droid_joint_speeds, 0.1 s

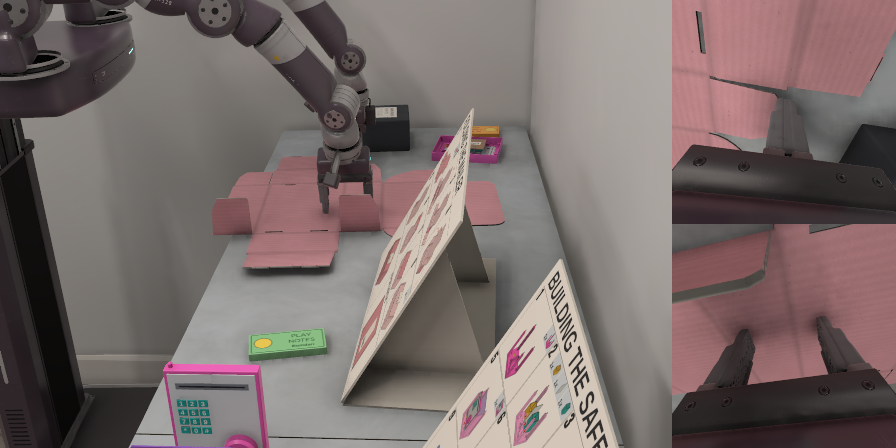R joints -12 80 20 42 30 38 -101, 553 -15 18, 0 31 -95, -100 1 0, 71. L joints 3 79 12 53 0 35 -3, 563 215 24, 1 0 -100, 1 100 0, 0. Torso joints 812. Base. Camera 646 -1506 666, -7 91 -42, 100 5 -5

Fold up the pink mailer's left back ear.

[0.00, 0.01, 0.00, -0.01, 0.00, 0.00, 0.00, 0.24, -0.07, -0.22, 0.05, 0.17, 0.00, 0.01, 0.07, 1.00, 0.000, 0.000, 0.000, 0.00]
